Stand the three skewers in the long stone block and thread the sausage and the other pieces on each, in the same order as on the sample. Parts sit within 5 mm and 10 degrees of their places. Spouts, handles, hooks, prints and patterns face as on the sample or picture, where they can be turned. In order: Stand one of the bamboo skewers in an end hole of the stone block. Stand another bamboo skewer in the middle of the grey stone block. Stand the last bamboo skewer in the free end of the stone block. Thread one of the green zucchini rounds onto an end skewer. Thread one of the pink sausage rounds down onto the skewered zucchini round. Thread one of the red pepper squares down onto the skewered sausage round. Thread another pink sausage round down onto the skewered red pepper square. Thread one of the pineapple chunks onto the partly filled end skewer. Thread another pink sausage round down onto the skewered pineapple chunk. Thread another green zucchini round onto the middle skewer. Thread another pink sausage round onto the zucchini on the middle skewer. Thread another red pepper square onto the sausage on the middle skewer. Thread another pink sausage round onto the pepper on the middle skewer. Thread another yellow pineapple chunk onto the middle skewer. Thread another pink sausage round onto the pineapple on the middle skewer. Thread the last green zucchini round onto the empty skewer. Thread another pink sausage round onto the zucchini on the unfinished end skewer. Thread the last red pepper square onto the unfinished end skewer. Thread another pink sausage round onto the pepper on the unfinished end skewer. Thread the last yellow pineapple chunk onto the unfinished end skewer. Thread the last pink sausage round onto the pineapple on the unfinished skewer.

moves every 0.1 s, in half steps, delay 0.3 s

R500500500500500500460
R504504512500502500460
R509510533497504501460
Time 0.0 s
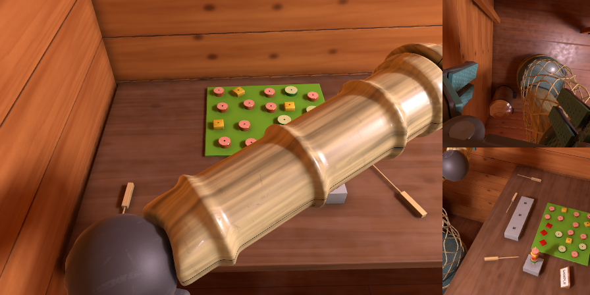C546 R481624283500600500599500483112e587555339

R513516552491512501465
R514518560486522503500
R514518560483528505500
R516518557483530507500
R514518556482532508500
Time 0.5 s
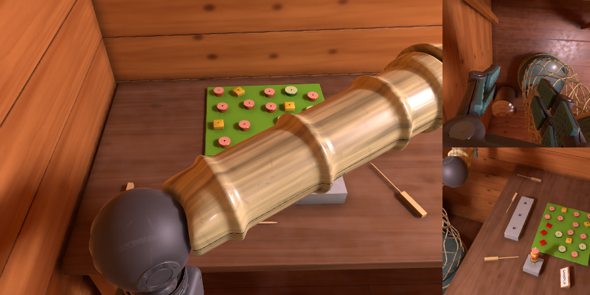C546 R484627293498600494596500473060e595560342

R514516556484530509500
R514516556484530509500
R514516556484530509500
R514516556485532512500
R512516555487532512500
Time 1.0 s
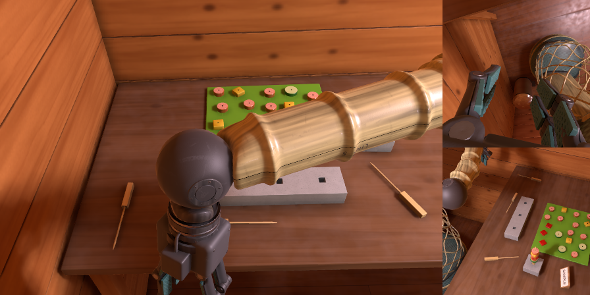C546 R488632309487597479585500447060e612572346

R514516556486530514500
R514516556486530514500
R514516556488530515500
R511516557490530516500
R511516557490530516500e556550492
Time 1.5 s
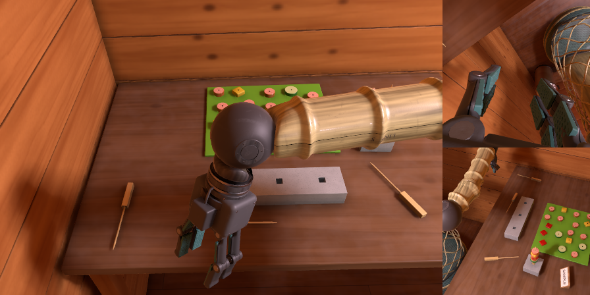C546 R491637324468591473565500424060e630584347

R513518558492532516500
R514518556492532516500
R514518556493530519500
R512518555495530519500
R512518555496530518500
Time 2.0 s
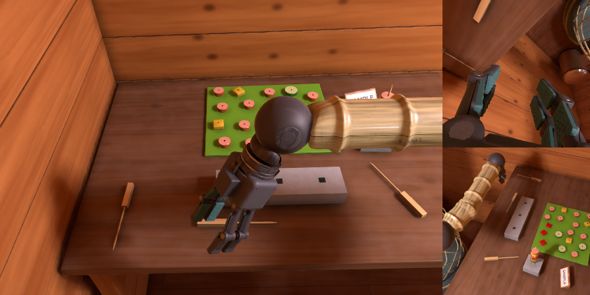C546 R495642340448582477540499408060e645596344

R513520558496532518500
R513520558497532520500
R514526556500528519500e538544482
R513532553501522515500e527544484
R509536539501516509500e517538487
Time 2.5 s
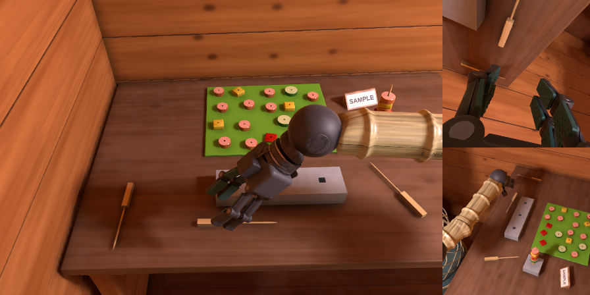C546 R499647356429570492511499401060e658606340

R504534518501508504500e507526492
R501526504
hold
hold
R498502499500500500476
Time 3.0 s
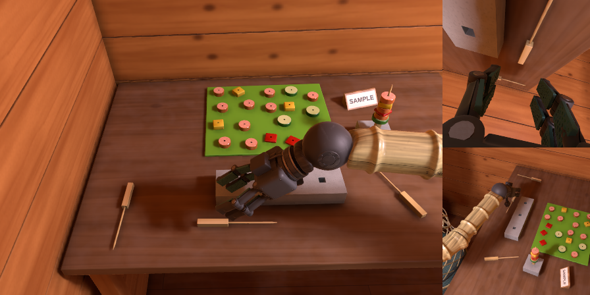C546 R501656365423564501499500400060e662615337

R493522495
R488544491
R488558493
R491560495
R495546496
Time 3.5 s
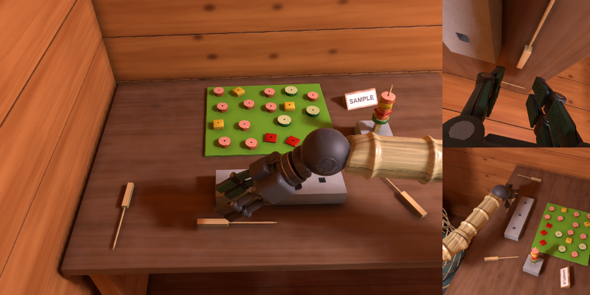C546 R499661364423564501499500400036e661618337

R499528497
R500514500
hold
hold
R500500500500500500464
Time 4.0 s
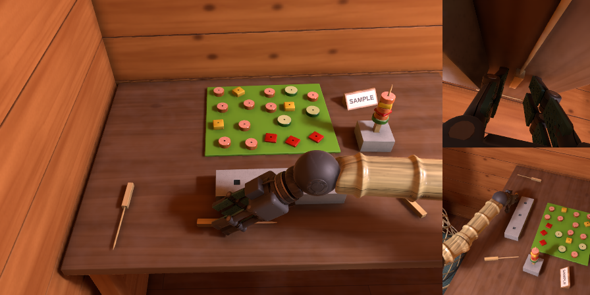C546 R498672363423564501499500400036e659623336

hold
hold
hold
hold
hold
R500496500
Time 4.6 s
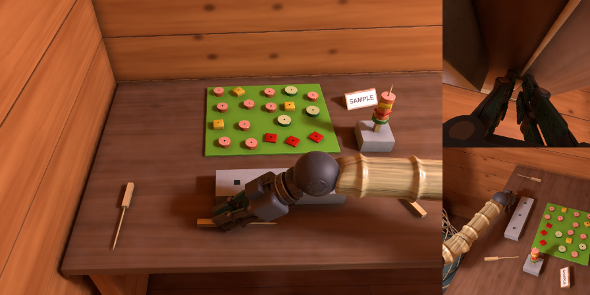C546 R498672363423564501499500400013e659623336

R500474500e501490503
R502452501501500498500e502474507
R508438503500508489500e499446515
R511434506498516482500
R514444509497522478500
R517456511496526475500
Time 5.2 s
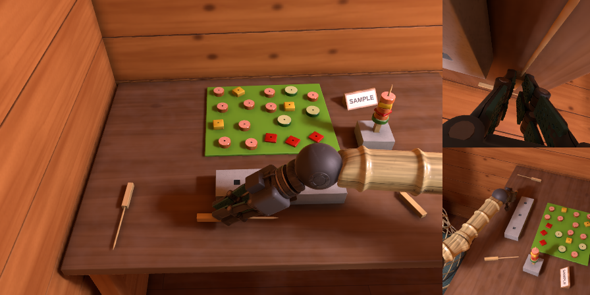C546 R499663364425566503496500400013e659617337

R519462511497526473500
R521466512495526473500
R521468512492526474500
R525470513491526473500
R529474515490526475500e475446510
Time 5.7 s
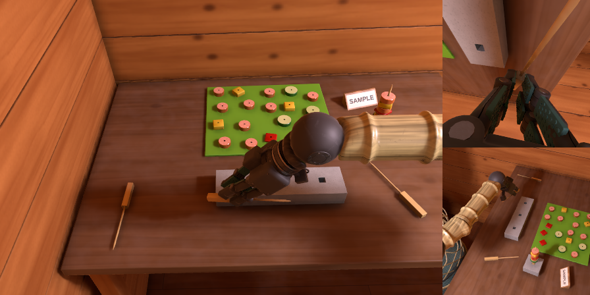C546 R504650367445582515473500404013e655595342

R530478517490526475500
R533482520488526474500
R536484519485526476500
R536490517485526477500
R537492520485526477500
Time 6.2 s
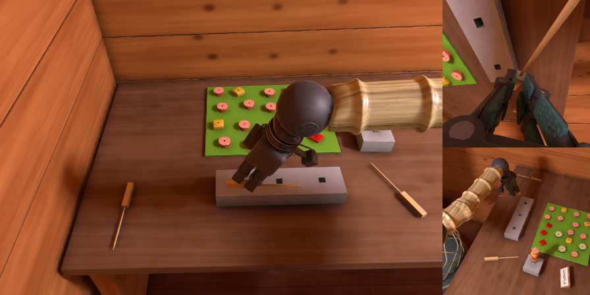C546 R513643371470594517450500414013e648579344

R537494520482526479500
R536494519481526481500
R536498519481526481500
R537500520480526480500
R537498520479526482500
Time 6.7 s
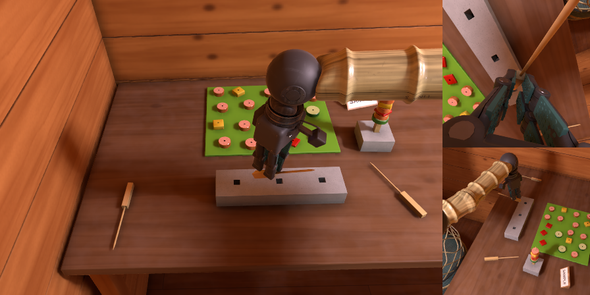C546 R523641377493600506430499429013e643572344

R536498519480526484500
R536500517478524486500
R538500518478526486500
R536500519477526487500e492516504
R536500519476526489500e494522504
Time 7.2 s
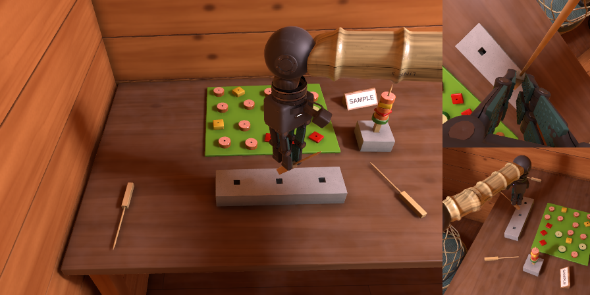C546 R533641382508599485414499449013e639571344

R536500517476526489500
R536500517476524491500
R536498519475524493500e490498503
R536500519475526493500e491490501
R536500519474526495500e497508501
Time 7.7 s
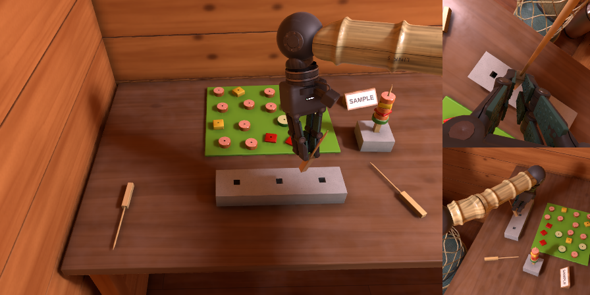C546 R544641387511591460404499472013e638576345

R536504519476524496500e500510500
R532518518480520497500e498504499
R523532513485514499500e497514501
R511536506492508499500
R504532501
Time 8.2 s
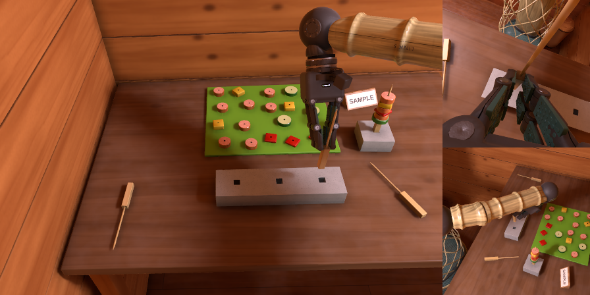C546 R554643392503579439400500495013e637577345

R500520500
R500506500
hold
hold
R499512497
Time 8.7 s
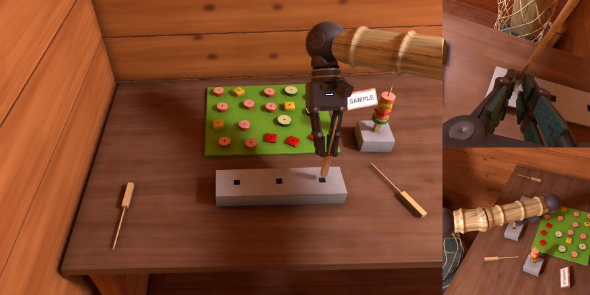C546 R555649393501577436400500499013e636581346

R498522495
R497520497
R500514500
R500512500
R500510500
R500506500
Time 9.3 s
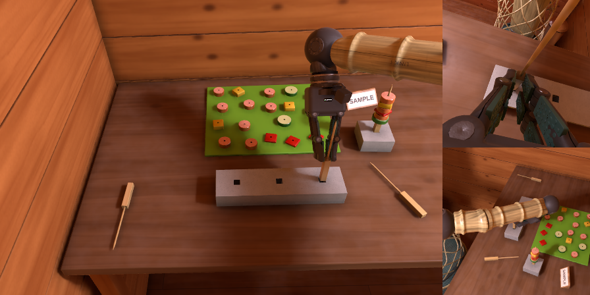C546 R555653393501577436400500499013e636583346

hold
hold
R500514500
R500530500
R498532499
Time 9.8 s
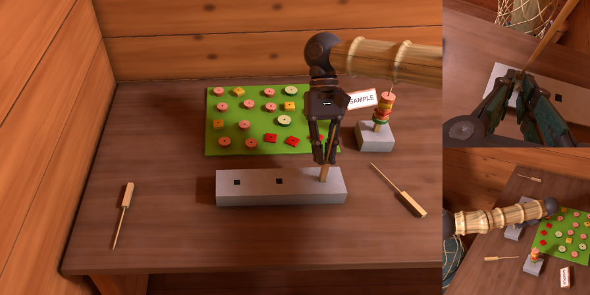C546 R555655393501577436400500499013e636584346

R498522499500500500517
R501510498
hold
R500500500
hold
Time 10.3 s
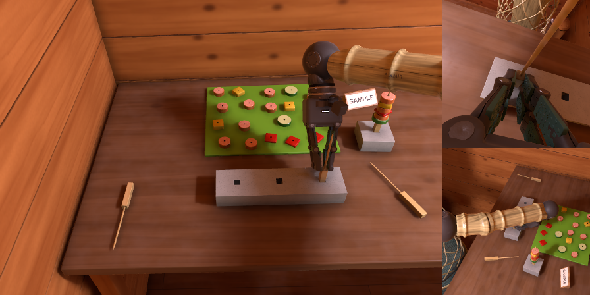C546 R555661393501576435400500499026e635587346

hold
hold
hold
hold
hold
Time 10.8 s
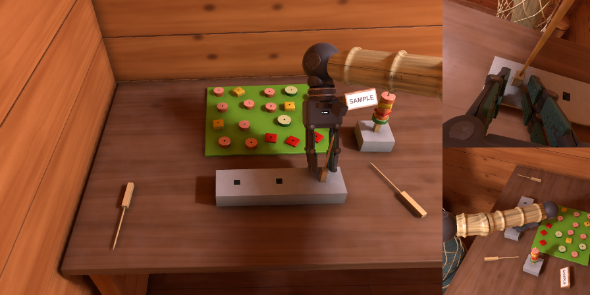C546 R555662393501577436400500499030e635587346

hold
hold
hold
R500488519
R502478537500500500530
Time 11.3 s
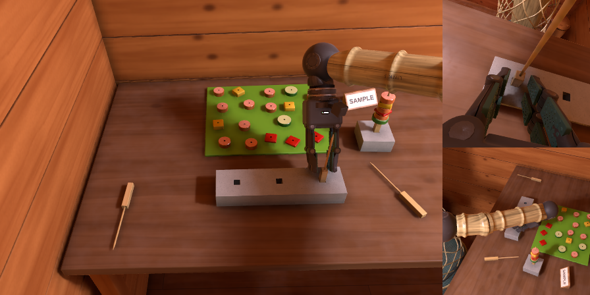C546 R555662393501577436400500499030e635587346

R507470545502498501500
R517470540506496500500
R539476521513492500500
R558484498519486500500
R571490481525482502500
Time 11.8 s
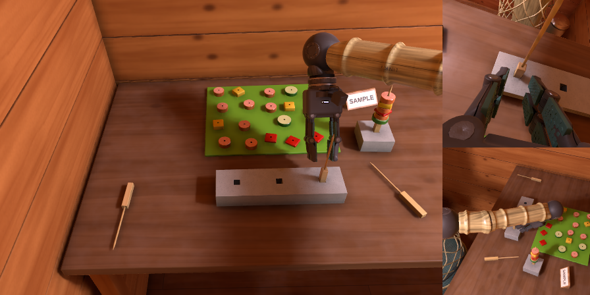C546 R556657401501577436400500498053e630585347

R575496470528482504500
R574498465528482504500
R575498463528480506500
R575502463527480508500
R573502463527480508500e611480451
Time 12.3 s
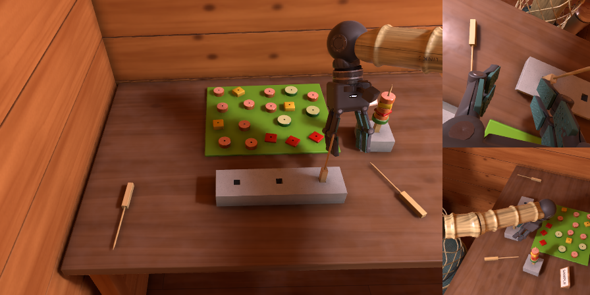C546 R574654397508589455401500483060e656572341

R573504463527480508500
R570508464526482509500
R558516468520484509500
R545524476512488507500
R526530488506494502500
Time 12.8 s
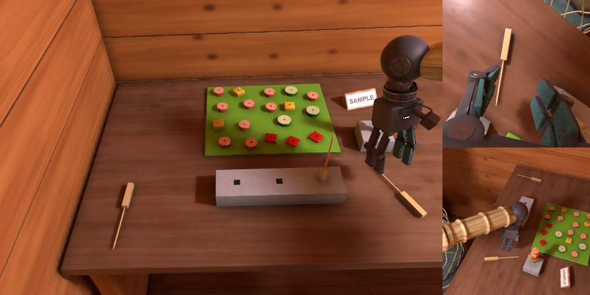C546 R594655387507598483407500464060e686566326

R508528496502498501500
R498518499
hold
hold
hold
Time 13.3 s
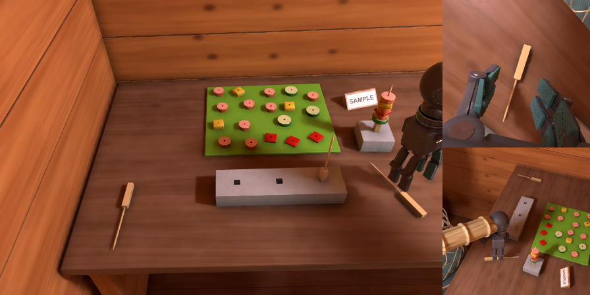C546 R602662382504600492410500457060e695568321

R501518492500500500476
R501538485
R500546487
R500542494
R499532497
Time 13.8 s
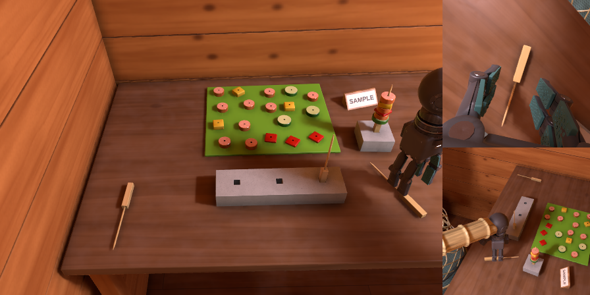C546 R602666380504600492410500457040e695570322

R500524500
R500512500e502514501
hold
hold
R500498500500500500464
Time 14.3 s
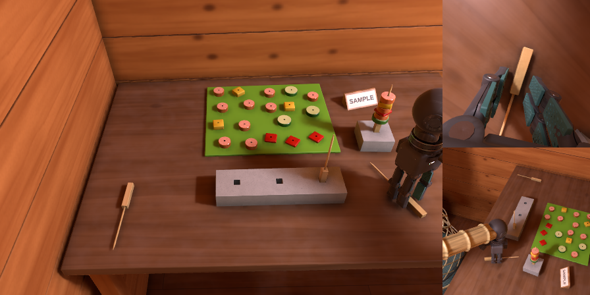C546 R602674380504600492410500457036e695575322

hold
R500500500
hold
R498496499
R498476499
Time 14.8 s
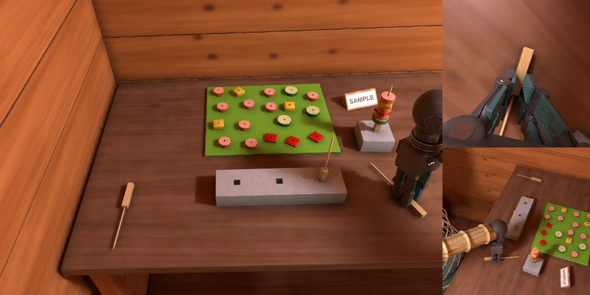C546 R603674380504600492410500457013e695575322

R497450497502502501500
R487430483509504503500
R475422468518506509500
R469430461526508511500
R464446457531508513500e536478466
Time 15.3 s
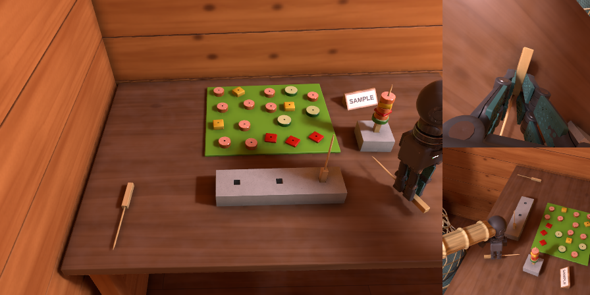C546 R601665378502600495409500459013e697569320

R460456458533508514500
R457460459533510514500
R447466464533510514500
R440472472534510512500
R435478481535510510500e475504523
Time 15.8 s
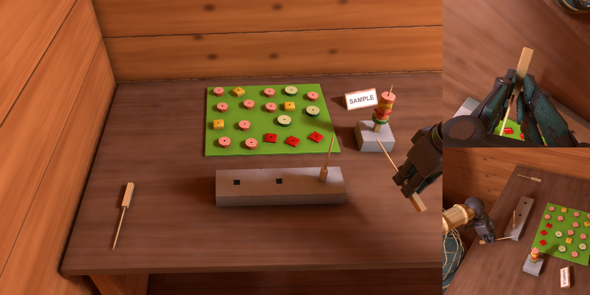C546 R591649367492596525406500467013e704561312

R431484486535510510500e462516535
R429490491536508511500e448520543
R427494495537508509500e435526551
R426496499538510507500e428534557
R425498503538510507500
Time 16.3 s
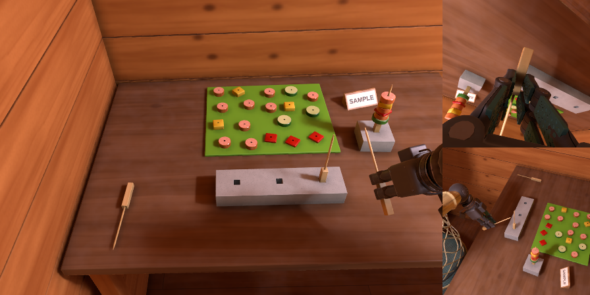C546 R573643362486581557403500476013e696563319

R427498508536510507500
R428500512536510507500
R427498518538510505500
R432498524538510505500
R437498533537510503500
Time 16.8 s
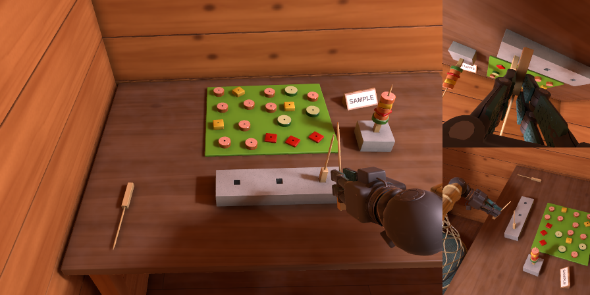C546 R553642363487556582401500485013e673572335

R443500541537510503500
R448500551537510503500
R454504558535510502500
R464518553528508499500
R472532541517504500500
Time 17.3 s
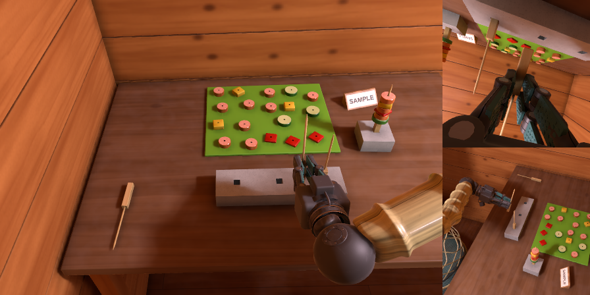C546 R536642374494523597400499494013e646580344

R486536522509502499500
R497534508e482516502
R501522503
hold
hold
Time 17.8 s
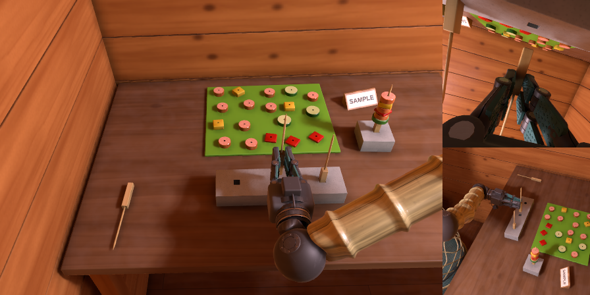C546 R529649383499508600400500499013e634587346

hold
R503506497
R506514496
R503516497
R500514500
